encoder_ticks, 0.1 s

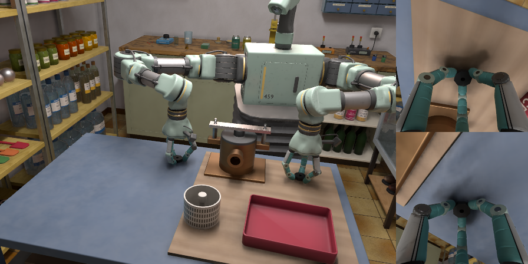R joints 107 75 -107 127 -120 105 -79, 360 -365 894, 0 0 -100, 12 -99 0, 28, tips 0 -23 145, 19 11 145, -18 10 145. L joints 97 17 -95 105 -116 103 92, 441 17 903, 0 0 -100, 80 60 0, 27, tips 0 22 146, 18 -9 145, -19 -10 146. Torso joints 293. Base. Camera 1276 -262 1446, -90 -4 -44, -5 100 3
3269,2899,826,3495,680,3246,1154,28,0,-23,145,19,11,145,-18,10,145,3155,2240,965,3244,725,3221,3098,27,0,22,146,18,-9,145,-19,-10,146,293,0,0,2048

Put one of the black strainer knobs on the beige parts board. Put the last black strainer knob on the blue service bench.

3270,2899,826,3495,680,3246,1154,13,0,-16,142,10,6,141,-10,5,141,3155,2240,965,3245,725,3221,3099,12,0,10,141,6,-2,139,-6,0,139,293,0,0,2048
